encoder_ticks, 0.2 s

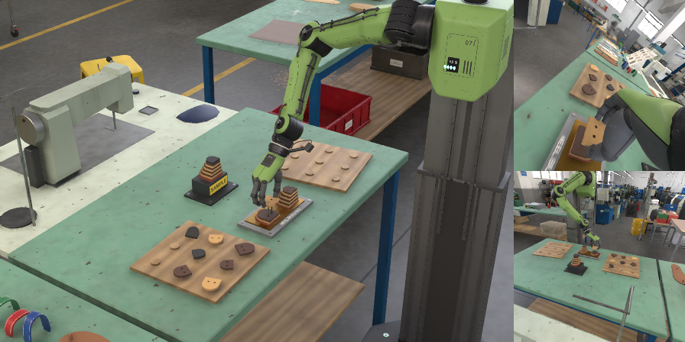R joints -48 62 97 -17 73, 277 -476 87, 3 -1 -100, 97 -24 3, 45, tips 15 14 124, 23 74 125, 6 76 125, -10 43 56. Torso joints 923. Base. Camera 1987 424 1283, -76 -42 -49, -48 88 -1
1505,2757,3157,1852,2876,45,15,14,124,23,74,125,6,76,125,-10,43,56,923,0,0,2048

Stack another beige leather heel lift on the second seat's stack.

1511,2747,3152,1854,2867,31,17,47,116,22,58,122,5,60,120,-10,43,56,923,0,0,2048
